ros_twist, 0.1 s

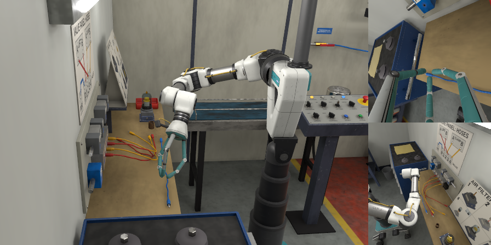R 464 193 964, 24 66 -71, -24 -67 -70, 16, tips 0 -18 200, 11 7 200, -11 6 199. Base. Camera 427 1265 1656, -2 -91 -41, -100 0 4

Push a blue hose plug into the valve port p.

twist: {linear: {x: -0.040, y: 0.037, z: -0.106}, angular: {x: -0.01, y: -0.03, z: 0.64}}
gripper: {position: 0.016}
thumb: {thumb_x: 0.000, thumb_y: 0.000, thumb_z: 0.000}
index: {index_x: 0.000, index_y: 0.000, index_z: 0.000}
middle: {middle_x: 0.000, middle_y: 0.000, middle_z: 0.000}
cmd_vel: {linear: {x: 0.000, y: 0.000}, angular: {z: 0.00}}
